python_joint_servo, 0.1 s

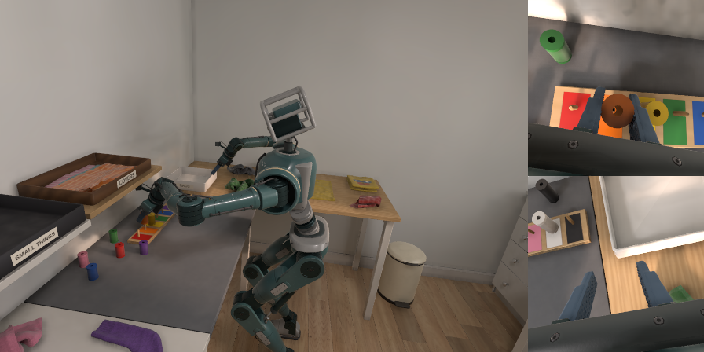R joints 101 83 -98 129 66 -67 -130, 449 -331 143, 58 1 -81, 1 -100 0, 52. L joints 85 37 -91 89 58 -62 -127, 625 162 75, 57 -7 -82, -12 -99 0, 29. Torso joints 280. Base. Camera -22 1230 732, 11 -93 -35, -99 -14 6
right.servo_j([1.761, 1.454, -1.704, 2.257, 1.160, -1.172, -2.263])
right.gripper.move(0.052)
left.servo_j([1.477, 0.651, -1.590, 1.559, 1.021, -1.087, -2.217])
left.gripper.move(0.029)
torso.move(0.280)
base.move(0.000, 0.000, 0.000)

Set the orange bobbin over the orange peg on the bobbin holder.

left.servo_j([1.472, 0.650, -1.592, 1.556, 1.016, -1.083, -2.216])
left.gripper.move(0.026)
